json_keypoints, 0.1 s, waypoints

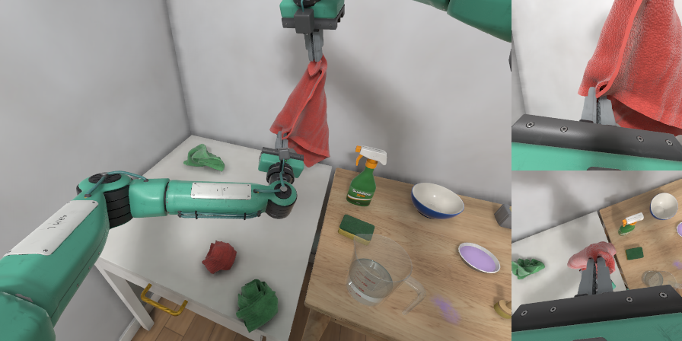R 742 10 1262, 40 -20 -89, -36 -93 5, 3. L 743 71 1041, 96 11 25, 17 -96 -21, 3. Base. Head 12 38. Camera 141 19 1393, 77 16 -62, 21 -98 0
{"right": {"points": [693.7, 34.4, 1369.2, 746.2, 21.2, 1261.5, 737.7, -0.6, 1262.6]}, "left": {"points": [627.5, 57.9, 1010.8, 744.8, 60.5, 1038.4, 741.0, 82.5, 1043.1]}, "base": [0.0, 0.0, 0.000], "head": [0.210, 0.666]}

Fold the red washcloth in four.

{"right": {"points": [684.6, 31.1, 1364.9, 735.3, 20.1, 1256.0, 728.3, -2.6, 1257.7]}, "left": {"points": [618.8, 83.7, 1023.8, 738.5, 80.5, 1036.7, 736.6, 100.2, 1042.9]}, "base": [0.0, -0.2, 0.000], "head": [0.210, 0.669]}
